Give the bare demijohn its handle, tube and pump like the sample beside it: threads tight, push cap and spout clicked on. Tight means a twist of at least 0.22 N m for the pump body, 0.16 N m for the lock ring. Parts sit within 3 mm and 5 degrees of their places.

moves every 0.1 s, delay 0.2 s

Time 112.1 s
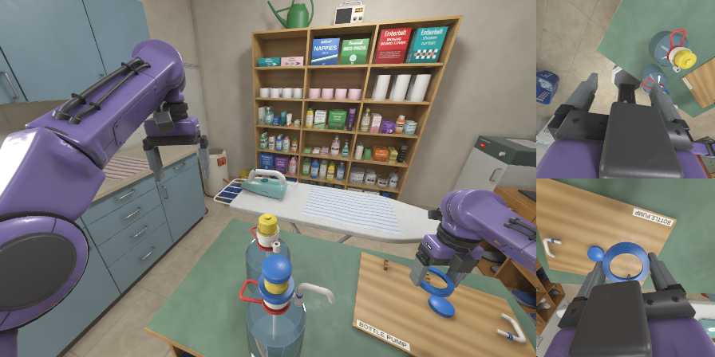C526 R604609328501600500400501504077e633577252 L453547349500600500599500512094e444533276

R424463530500472501500
R423466531501471501500
R422467531501471501500
R421470530501471501500
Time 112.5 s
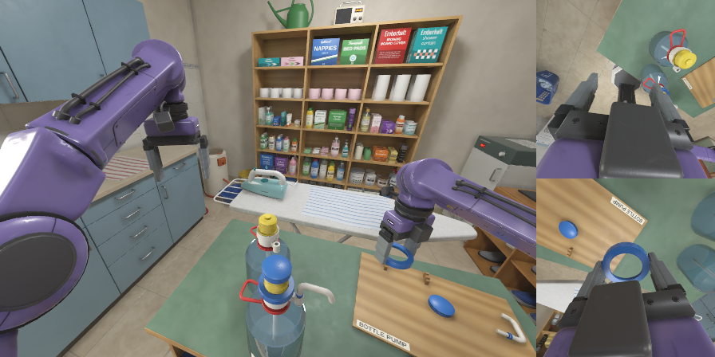C526 R579596338501600499404501471077e625561268 L453547349500600500599500512094e444533276

R419472529501472501500
R418474528501472500500e438479544
R417477528501472500500
R416481527500471500500
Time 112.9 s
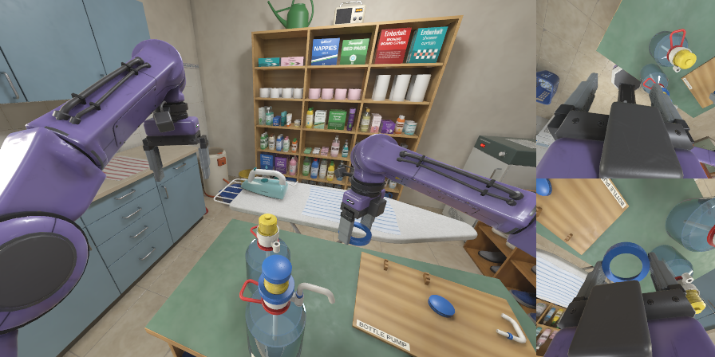C526 R556586347501600500417500444077e610549282 L453547349500600500599500512094e444533276

R416485526500471501500
R416489523500472501500
R418493521501473501500
R425498517501476501500
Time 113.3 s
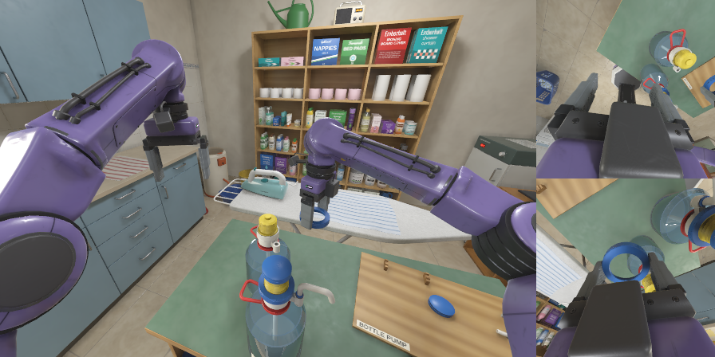C526 R530580355501600499438500422077e589545294 L453547349500600500599500512094e444532276

R436501514501480501500
R453503510501486500500
R469503507501490500500
R483502505
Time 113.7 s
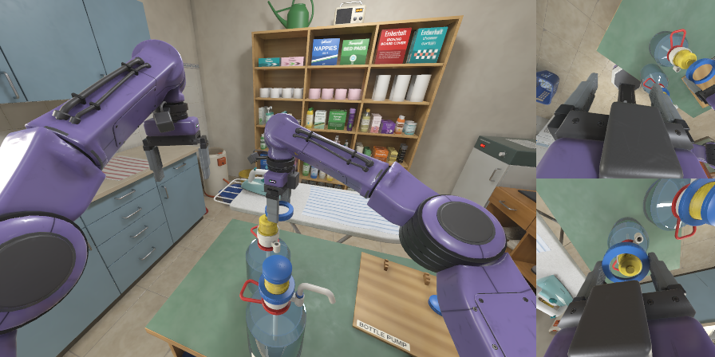C526 R508579360501600499459500409077e565546300 L453547349500600500599500512094e444532276

hold
hold
hold
hold
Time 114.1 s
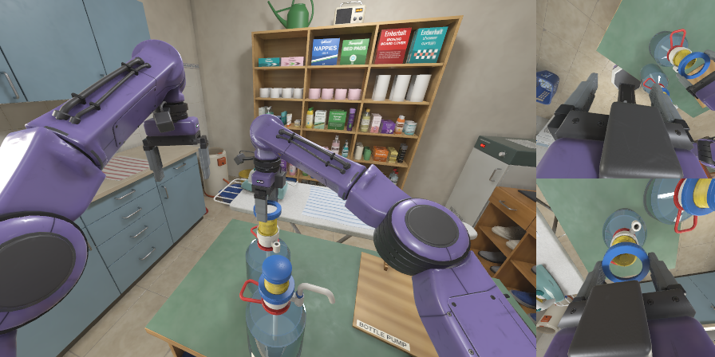C526 R502580361501600500465500406077e555547301 L453547349500600500599500512094e444532276

hold
hold
R501500500
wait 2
R501504500
R502508501
R502513501e509508503
R502516501e510510505
R501518500e510510505
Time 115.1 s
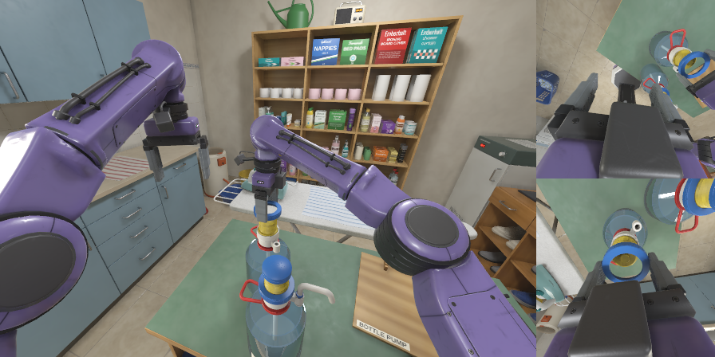C526 R502581361501600500466500406077e556548301 L453547349500600500599500512094e444532276

R500519500
R500522500
R500524500
R500525500
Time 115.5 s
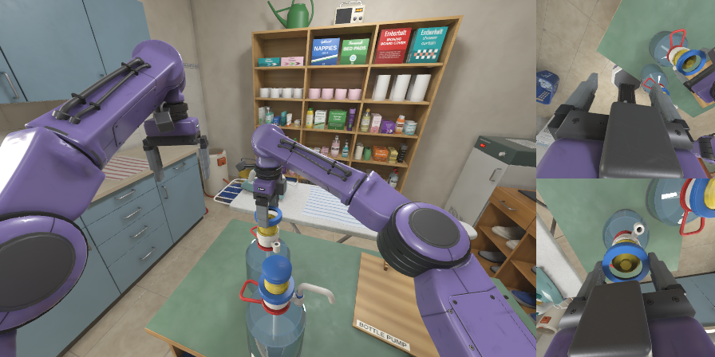C526 R502586362501600500465500406077e559551302 L453547349500600500599500512094e444532276

R500524500500500501500
R500519500
R500513500
R500508500
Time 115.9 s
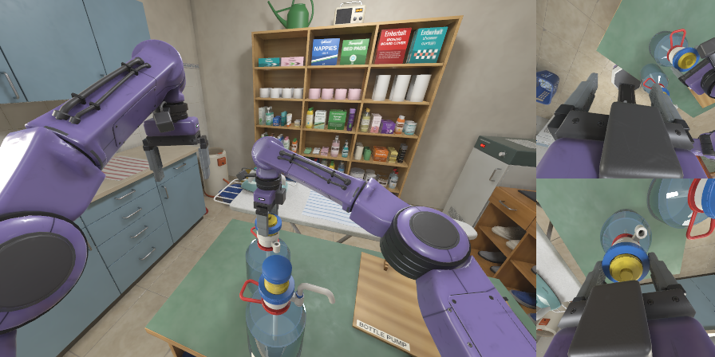C526 R502593362501600500465500406077e561553304 L453547349500600500599500512094e444532276

hold
R499502499
hold
hold
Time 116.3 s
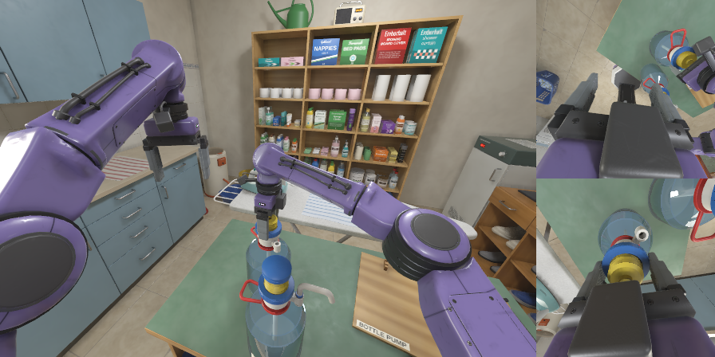C526 R502596362500600500465500406077e562555304 L453547349500600500599500512094e444532276

R500505499500508500500
R499507499500518500500
R499507499500538500500
R499508500500556500500e498491496
R499508500499569500500e497489495
